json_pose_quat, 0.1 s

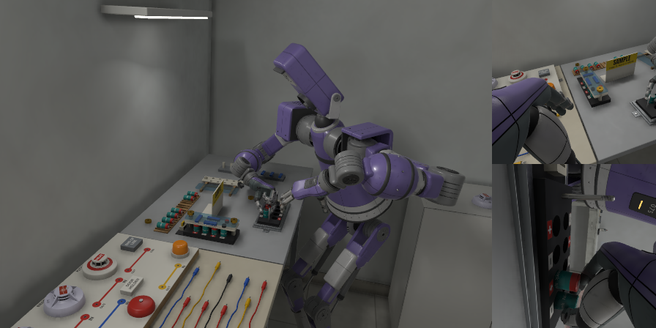R 282 -54 867, 35 75 -56, -90 44 3, 8, tips 15 31 124, 15 64 125, 7 45 63, -10 43 55. L 361 297 1062, -27 -32 -91, -76 64 0, 96, tips 15 12 123, 21 -106 124, 4 -106 125, -13 -107 122. Base. Camera 1012 1175 1582, -43 -83 -35, -90 44 5
{"right": {"position": [0.282, -0.054, 0.867], "rotation": [0.393, -0.462, 0.752, 0.258], "gripper": 0.008, "thumb": [0.015, 0.031, 0.124], "index": [0.015, 0.064, 0.125], "middle": [0.007, 0.045, 0.063], "ring": [-0.010, 0.043, 0.055]}, "left": {"position": [0.361, 0.297, 1.062], "rotation": [0.196, 0.411, -0.886, 0.092], "gripper": 0.096, "thumb": [0.015, 0.012, 0.123], "index": [0.021, -0.106, 0.124], "middle": [0.004, -0.106, 0.125], "ring": [-0.013, -0.107, 0.122]}, "base": [0.000, 0.000, 0.000]}

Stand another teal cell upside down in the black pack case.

{"right": {"rotation": [0.392, -0.462, 0.752, 0.258], "gripper": 0.012, "thumb": [0.015, 0.028, 0.124], "index": [0.015, 0.067, 0.125]}}
